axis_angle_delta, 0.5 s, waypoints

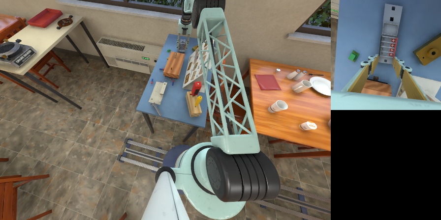R 1113 108 38, 0 0 -100, -8 -100 0, 57. Base. Camera 42 214 792, 43 3 -90, 6 -100 0

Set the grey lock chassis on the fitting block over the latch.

position: -2.9 4.7 8.1; rotation: 0.01 0.01 -1.00 19.2; gripper: 4.8
base: 0.0 0.0 0.0
